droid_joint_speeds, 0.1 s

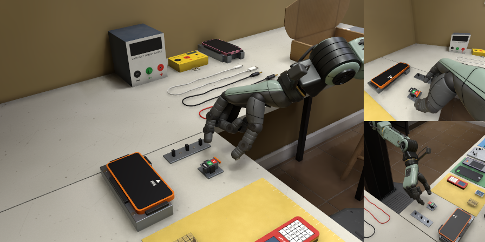R joints 11 -9 104 -28 -48 85, 576 -145 53, 60 13 -79, 27 -96 5, 36, tips 20 18 149, 20 93 150, 8 52 89, -14 48 79. Torso joints 738. Camera 893 336 461, -36 -77 -52, -89 46 -6

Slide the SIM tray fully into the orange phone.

[-0.19, -0.07, -0.06, -0.52, -0.09, 0.96, 0.74, 0.000, 0.012, 0.000, 0.000, -0.016, 0.000, 0.000, 0.000, 0.000, 0.000, 0.000, 0.000, 0.000]
